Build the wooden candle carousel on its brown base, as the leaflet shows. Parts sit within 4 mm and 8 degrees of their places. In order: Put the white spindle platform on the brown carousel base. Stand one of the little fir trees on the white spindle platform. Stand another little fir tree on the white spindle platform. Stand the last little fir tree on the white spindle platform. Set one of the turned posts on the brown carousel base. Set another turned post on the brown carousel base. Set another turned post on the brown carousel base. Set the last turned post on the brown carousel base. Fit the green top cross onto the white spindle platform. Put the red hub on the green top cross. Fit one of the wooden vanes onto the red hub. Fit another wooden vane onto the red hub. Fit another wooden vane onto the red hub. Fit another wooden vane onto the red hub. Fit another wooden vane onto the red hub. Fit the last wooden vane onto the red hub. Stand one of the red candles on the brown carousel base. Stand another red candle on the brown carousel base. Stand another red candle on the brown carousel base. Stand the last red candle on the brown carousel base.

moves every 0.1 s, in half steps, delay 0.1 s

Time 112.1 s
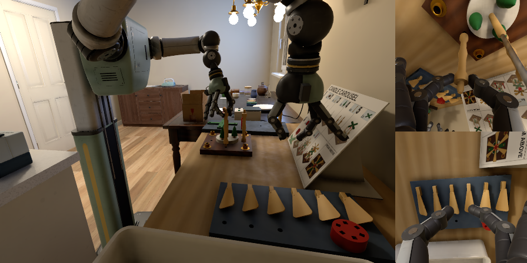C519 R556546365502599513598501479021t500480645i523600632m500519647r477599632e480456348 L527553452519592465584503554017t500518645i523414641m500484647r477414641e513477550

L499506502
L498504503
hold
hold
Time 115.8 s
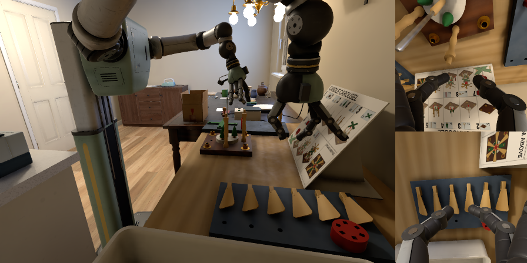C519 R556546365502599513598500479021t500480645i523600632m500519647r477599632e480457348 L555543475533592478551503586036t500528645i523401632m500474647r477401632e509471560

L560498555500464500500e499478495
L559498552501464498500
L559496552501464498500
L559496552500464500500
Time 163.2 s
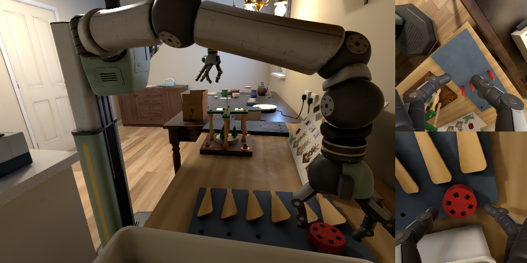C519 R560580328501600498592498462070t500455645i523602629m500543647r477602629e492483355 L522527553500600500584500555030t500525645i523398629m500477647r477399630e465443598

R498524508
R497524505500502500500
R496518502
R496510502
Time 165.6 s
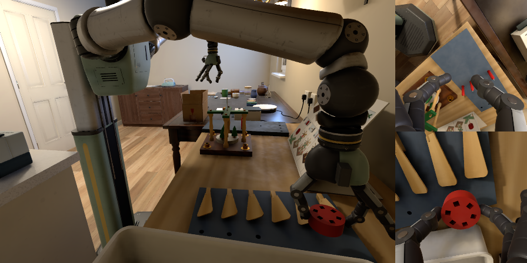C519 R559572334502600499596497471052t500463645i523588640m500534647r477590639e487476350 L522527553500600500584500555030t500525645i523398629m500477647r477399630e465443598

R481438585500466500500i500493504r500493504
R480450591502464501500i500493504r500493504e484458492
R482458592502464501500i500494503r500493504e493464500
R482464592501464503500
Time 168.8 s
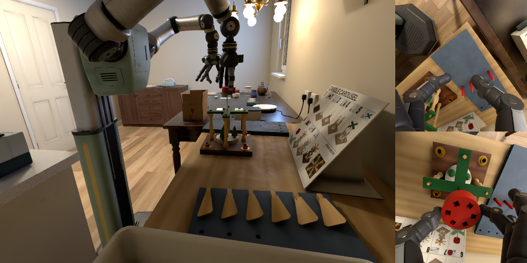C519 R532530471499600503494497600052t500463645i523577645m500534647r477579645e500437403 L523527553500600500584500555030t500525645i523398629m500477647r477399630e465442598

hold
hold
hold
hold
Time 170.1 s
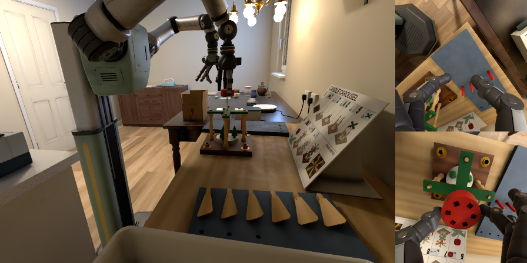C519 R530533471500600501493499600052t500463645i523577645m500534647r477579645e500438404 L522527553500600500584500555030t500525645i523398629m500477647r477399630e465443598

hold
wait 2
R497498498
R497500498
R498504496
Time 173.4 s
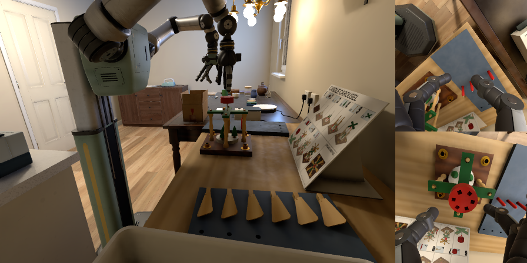C519 R530526466500600500502500600070t500455645i523599633m500543647r477597634e498435399 L522527554500600500584500555030t500525645i523398629m500477647r477399630e465443598

R487504413501534503500r500507494e487504424
R487522413501536503500i500501499e491518427
R489532418500536500500e491526429
R487536424500536500500r500502498e490528435
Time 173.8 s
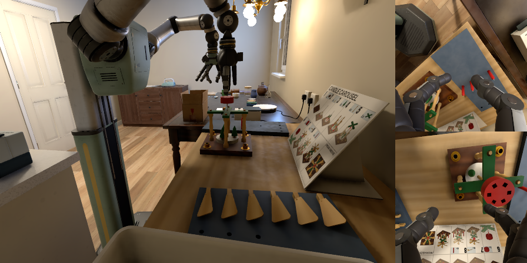C519 R528530448500600501529499596070t500455645i523602630m500543647r477603629e495438382 L522527553500600500584500555030t500525645i523398629m500477647r477399630e465443598

R488536427499536502500i500502498e490528440
R489536430499536502500e488530443
R489536433500536500500e486530447
R489538433500536500500e482530445
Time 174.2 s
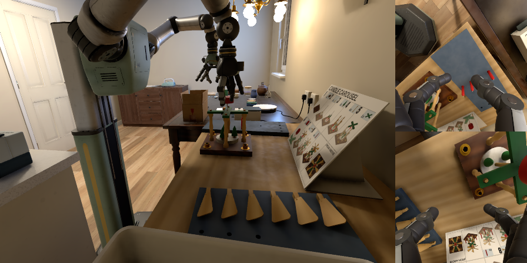C519 R526538433500600501554499584070t500455645i523601631m500543647r477602629e491444368 L522527553500600500584500555030t500525645i523398629m500477647r477399630e465443598

R489536433502536501500e478528447
R489536433500536500500
R491536434500536500500
R491536434500536500500
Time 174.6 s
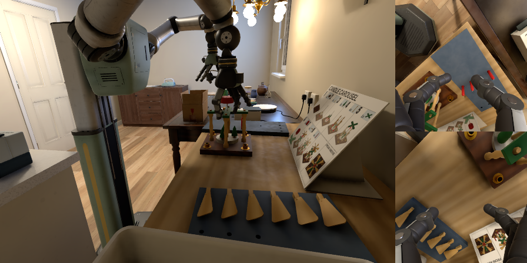C519 R524545420500600502573499569070t500455645i523601631m500543647r477603629e487449359 L522527553500600500584500555030t500525645i523398629m500477647r477399630e465443598

R489536433500536500500
R488536434500534500500
R489536433500536500500
R489536433500536500500e468526464
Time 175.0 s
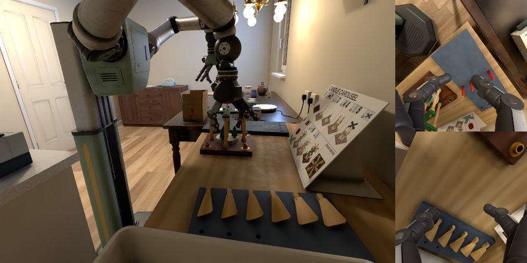C519 R523553406501600502588498547070t500455645i523601631m500543647r477603629e481456349 L522527553500600500584500555030t500525645i523398629m500477647r477399630e465443598

R489536433500536500500e465524465
R490536431500536500500e464528467
R490540428500536500500e461532464
R490542428500534500500e461532467
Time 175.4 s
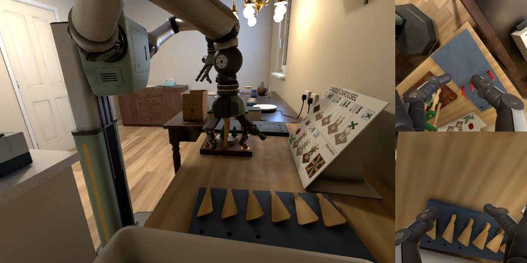C519 R521563388501600502599499517070t500455645i523601631m500543647r477603629e470464338 L522527553500600500584500555030t500525645i523398629m500477647r477399630e465443598

R488546423500536500500e461530472
R488548423500534500500e458540470
R490544431499530497500e462542474
R490542443498524499500e474532484
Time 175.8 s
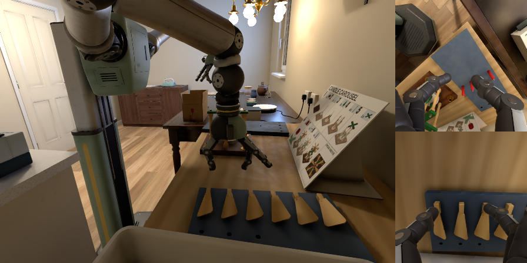C519 R519573372502600503600498491070t500455645i523601631m500543647r477603629e461473332 L522526553500600500584500555030t500525645i523398629m500477647r477399630e465442598

R494536468500514500500e490526494
R497528489e498522496
R498516499e503512499
Re507504504
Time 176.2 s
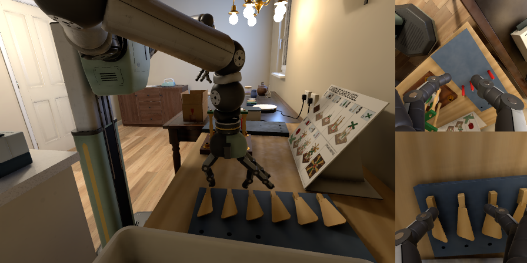C519 R518580368502600503599499485070t500455645i523601631m500543647r477603629e459477331 L522526553500600500584500555030t500525645i523398629m500477647r477399630e465442598

hold
hold
hold
hold
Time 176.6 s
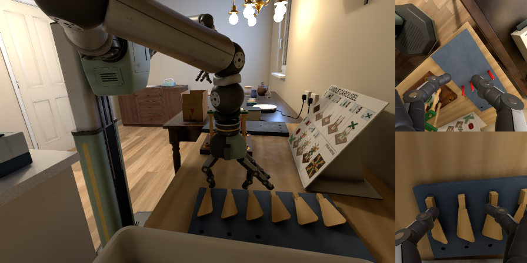C519 R518580368502600503599498485070t500455645i523601631m500543647r477603629e459477331 L522527553500600500584500555030t500525645i523398629m500477647r477399630e465443598

R499498502
hold
R498498503
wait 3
R501502498t500503500i500502498m500497500
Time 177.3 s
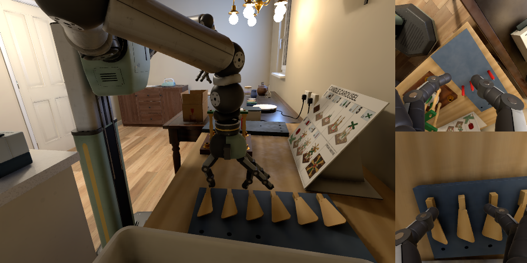C519 R518580368502600503599498485070t500455645i523601631m500543647r477603629e459477331 L522527553500600500584500555030t500525645i523398629m500477647r477399630e465443598

R502506497498498499500t500507500m500493500
R499508497499498497500t500510500m500490500
R499508497t500512500i500502498m500488500
R498508499t500512500m500488500
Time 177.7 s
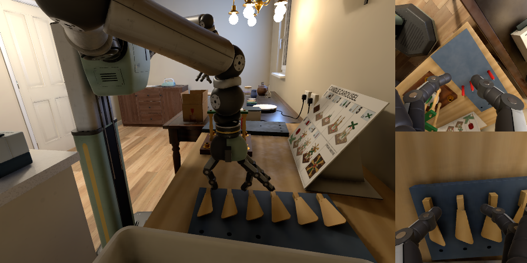C519 R519582367503600502599497486053t500463645i523601631m500534647r477603629e459478331 L522527553500600500584500555030t500525645i523398629m500477647r477399630e465443598

R498508499498498499500t500512500m500488500
R498508499t500512500m500488500
R498508499t500502499i500502498m500497499
R498512499t500506499i500501499m500492498r500497503
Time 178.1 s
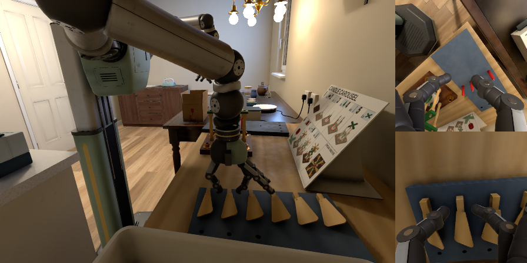C519 R519584367503600502599497487029t500475645i523600631m500522647r477603629e460478331 L522527553500600500584500555030t500525645i523398629m500477647r477399630e465443598

R500514500t500503500i500502498m500498500r500501500
R499508502t500505500i500503497m500497500
R497502501t500500501m500501501r500501499
Rt500503499i500502498m500495499r500499500
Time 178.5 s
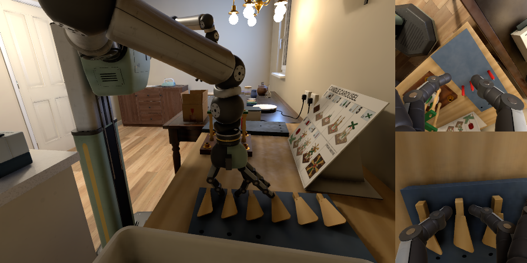C519 R519586367503600502599497487023t500478645i523599632m500519646r477602630e460479331 L522527553500600500584500555030t500525645i523398629m500477647r477399630e465443598

Rt500507498i500499501m500490497r500496503
Rt500505499i500495504m500492498r500493506
R497500501t500504499i500495504r500495504
Rt500503500i500495504m500497500r500497502
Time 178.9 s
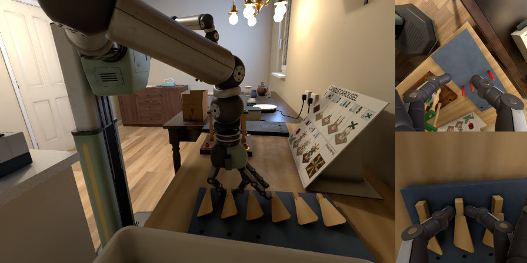C519 R519587367503600502599497487011t500482644i523595635m500511644r477594636e460479331 L522527553500600500584500555030t500525645i523398629m500477647r477399630e465443598

R496500502t500500501i500507494m500502502r500509493
Rt500502501m500504502
Rt500499500m500500501r500508493
Rt500503499i500501499m500493498r500499501
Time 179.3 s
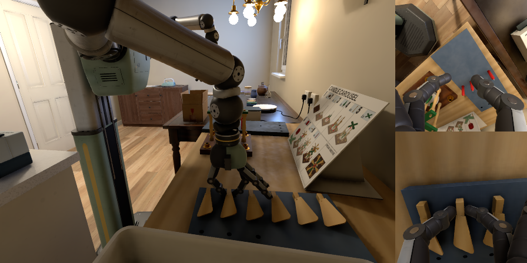C519 R519586367503600502599497487012t500484644i523600632m500514646r477601630e460479331 L522527553500600500584500555030t500525645i523398629m500477647r477399630e465443598

Rt500503499i500496503r500494505
Ri500494505
Rt500504499i500495504r500494505
Rr500493505
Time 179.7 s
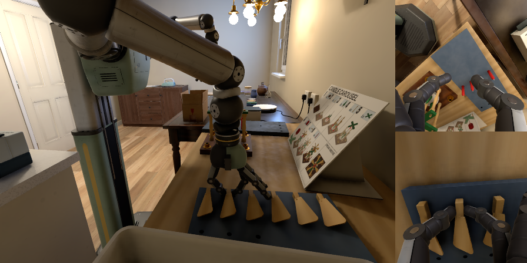C519 R519587367503600502599497487008t500484644i523594637m500511646r477596635e460479331 L522527553500600500584500555030t500525645i523398629m500477647r477399630e465443598

Ri500498501r500493505
Rr500496502
Rr500497502
R500498500i500496502r500497502
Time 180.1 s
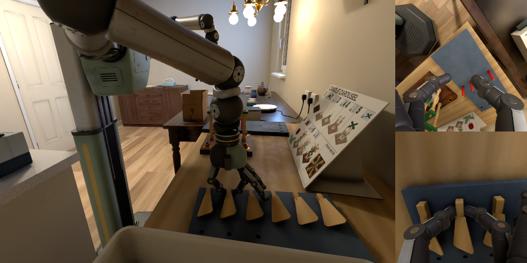C519 R519587367503600502599497487008t500484644i523591638m500511646r477589639e460479331 L522527553500600500584500555030t500525645i523398629m500477647r477399630e465443598

R500488500i500495503r500495503
R497478501i500494503r500497502
R497468501i500495503
R498464503
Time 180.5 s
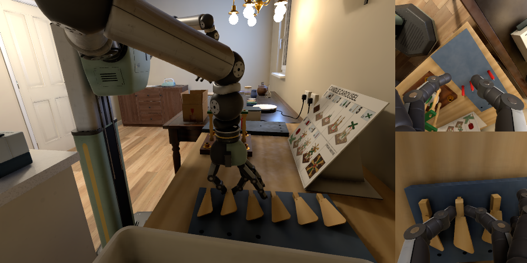C519 R519583367503600502599497487008t500485644i523585641m500511646r477586642e459478331 L522527553500600500584500555030t500525645i523398629m500477647r477399630e465443598

R500460512500490500500i500497502
R500458523500476500500
R499458539500456500500
R501458552500436500500e528474515
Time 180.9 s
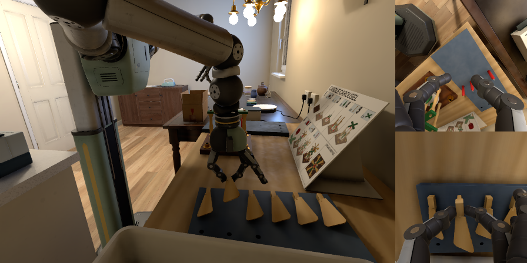C519 R519574372503600502600497506008t500485644i523583643m500511646r477586642e459476331 L522526553500600500584500555030t500525645i523398629m500477647r477399630e465443598

R503460556500426500500
R501464557500424500500
R500466554500424500500
R501466552501426498500
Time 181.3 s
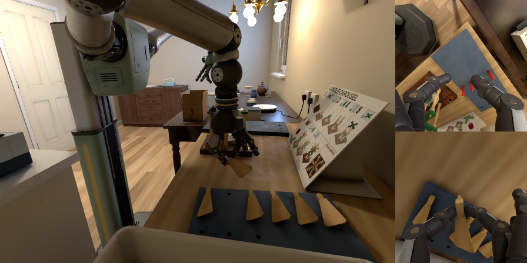C519 R519566384501600503581497559008t500485644i523582643m500511646r477586642e466471335 L522527553500600500584500555030t500525645i523398629m500477647r477399630e465443598

R501468552501424498500e536470526
R500470549500424500500
R501470548498426499500
R501472548501426498500
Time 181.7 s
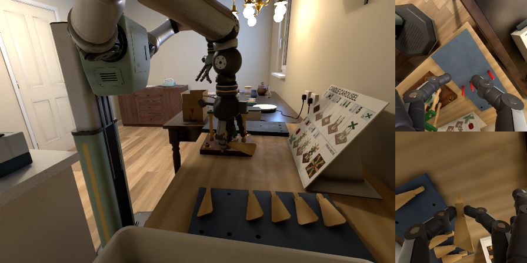C519 R520560395500600503536497593008t500485644i523582643m500511646r477586642e473465340 L522527553500600500584500555030t500525645i523398629m500477647r477399630e465443598

R500470549501424498500
R500472547500424500500e535472535
R500472547500424500500e534468537
R502472546501424498500e529472534
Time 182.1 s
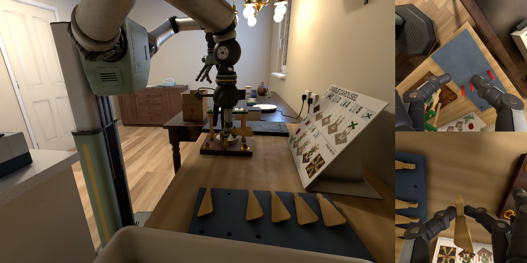C519 R520555404498600503486497599008t500485644i523582643m500511646r477586642e478461345 L522527553500600500584500555030t500525645i523398629m500477647r477399630e465443598

R502472546501424498500e528474535
R500472547501424498500e527474537
R501472545501424498500e526474539
R499474544500424500500e526474542
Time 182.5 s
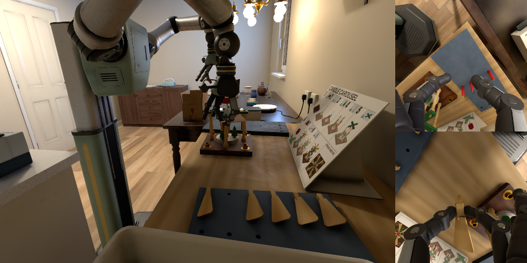C519 R521548416497600501429497570008t500485644i523582643m500511646r477586642e485453354 L522527553500600500584500555030t500525645i523398629m500477647r477399630e465443598

R499474544500426500500e523474542
R501472545501426498500e522476541
R501472545501426498500e519474542
R501472545501424498500e516472543
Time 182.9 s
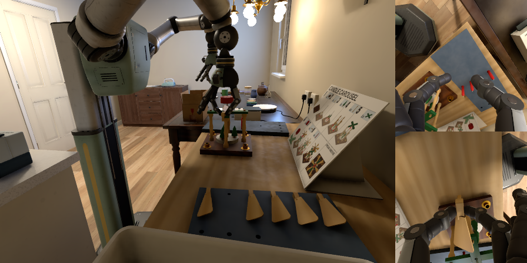C519 R522542426497600499402497520008t500485644i523582643m500511646r477586642e490447363 L522527553500600500584500555030t500525645i523398629m500477647r477399630e465443598

R499474544502424501500e515472544
R499472544502424501500
R501470545501424498500
R500472547501424498500
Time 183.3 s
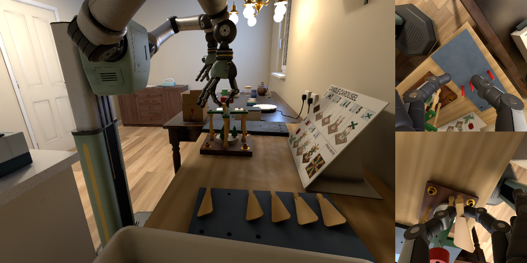C519 R522537436497600498407496463008t500485644i523582643m500511646r477586642e492441373 L522527553500600500584500555030t500525645i523398629m500477647r477399630e465443598

R501472548501424498500
R500470549501424498500e504470551
R499472548500426500500e501468552
R499472551500426500500
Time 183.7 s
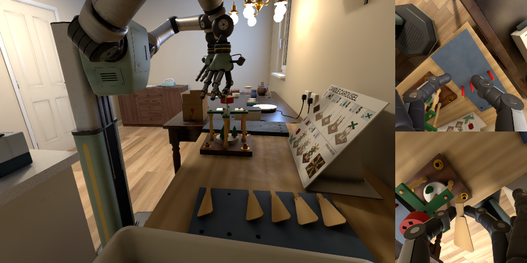C519 R522531447498600496442496419008t500485644i523582643m500511646r477586642e493434384 L522527553500600500584500555030t500525645i523398629m500477647r477399630e465443598

R500472554503424499500
R502472555503424499500
R501476557500424500500
R501480559500426500500
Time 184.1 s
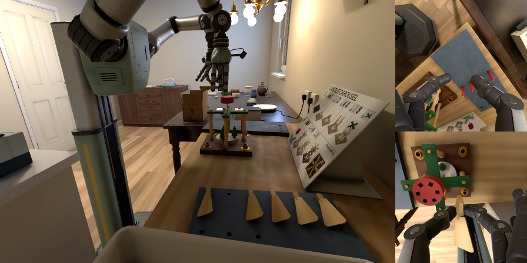C519 R523525460500600496496496400008t500485644i523582643m500511646r477586642e493429396 L522527553500600500584500555030t500525645i523398629m500477647r477399630e465443598

R501494552501438498500
R499510539501454498500e502494543
R497522520500476500500e506504529
R500526504
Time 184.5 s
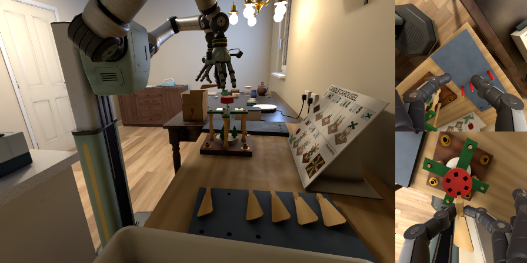C519 R523527469501600496531496405008t500485644i523582643m500511646r477586642e493427405 L522527553500600500584500555030t500525645i523398629m500477647r477399630e465442598

R499516497503498499500
hold
hold
hold
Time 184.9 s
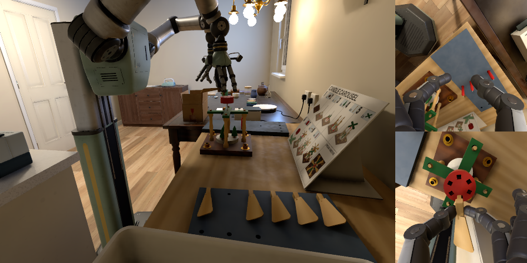C519 R523529469501600497532497405008t500485644i523582643m500511646r477586642e494429405 L522527553500600500584500555030t500525645i523398629m500477647r477399630e465443598

hold
R497500498
hold
R495502492
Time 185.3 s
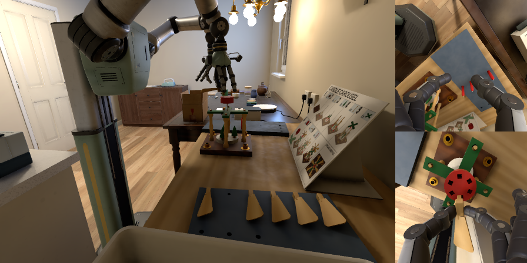C519 R523529469501600497532497405008t500485644i523582643m500511646r477586642e494429404 L522527553500600500584500555030t500525645i523398629m500477647r477399630e465443598

R494502491
R495504492
R498504496
R498504499
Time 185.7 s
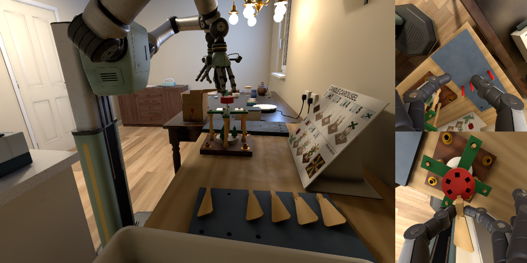C519 R523530468501600497532497405008t500485644i523582643m500511646r477586642e495429404 L522527553500600500584500555030t500525645i523398629m500477647r477399630e465443598

R498506499
R498508496
R498506496
hold
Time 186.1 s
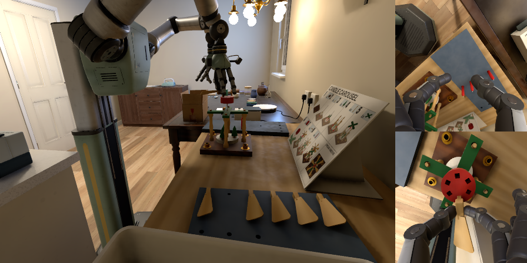C519 R523532468501600497532497405008t500485644i523582643m500511646r477586642e495430404 L522527553500600500584500555030t500525645i523398629m500477647r477399630e465443598

hold
hold
hold
hold
R496498495
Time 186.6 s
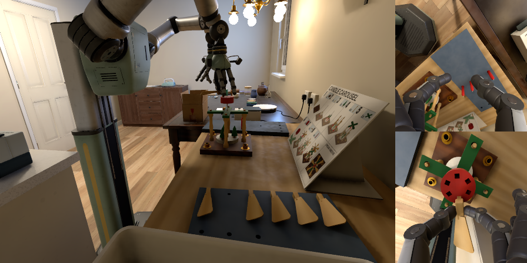C519 R523532468501600497532497405008t500485644i523582643m500511646r477586642e495430404 L522527553500600500584500555030t500525645i523398629m500477647r477399630e465443598

hold
hold
hold
R499510497
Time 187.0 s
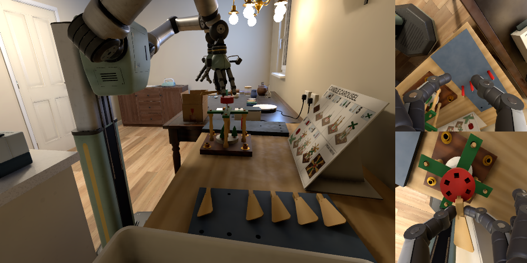C519 R523532468501600497532497405008t500485644i523582643m500511646r477586642e495430403 L522527553500600500584500555030t500525645i523398629m500477647r477399630e465443598

R499518497498500499500
R498514499
R498504499500500500500
hold
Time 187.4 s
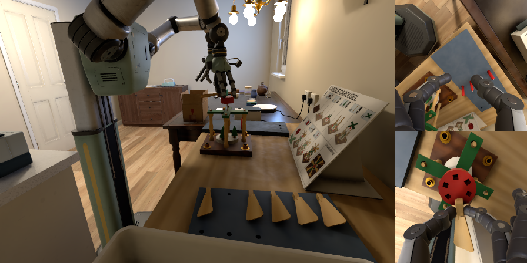C519 R523535468501600496532496405008t500485644i523582643m500511646r477586642e496431404 L522527553500600500584500555030t500525645i523398629m500477647r477399630e465443598

hold
Rt500502499m500498499
R498500499t500501500m500499500
Rt500499500m500501500
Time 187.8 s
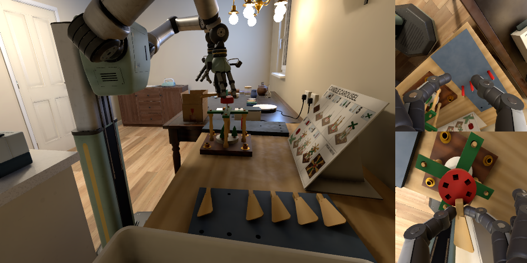C519 R523535468501600496532496405009t500485644i523582643m500511646r477586642e496432404 L522527553500600500584500555030t500525645i523398629m500477647r477399630e465443598

hold
hold
hold
R498492496
